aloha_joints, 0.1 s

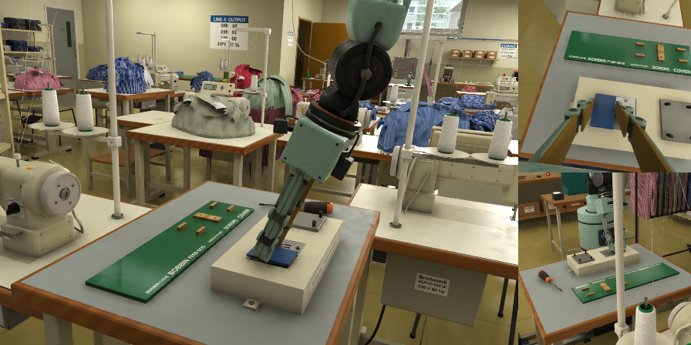R joints 20 28 141 139 11 -158, 604 -163 85, 36 1 -93, 0 -100 -1, 54. Torso joints 153. Base. Camera 377 505 417, 35 -90 -28, -93 -38 5
[0.351, 0.489, 2.455, 2.418, 0.198, -2.756, 0.31, 0.153, 0.000, 0.000, 0.000]

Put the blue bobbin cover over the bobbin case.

[0.356, 0.499, 2.458, 2.424, 0.213, -2.775, 0.25, 0.153, 0.000, 0.000, 0.000]
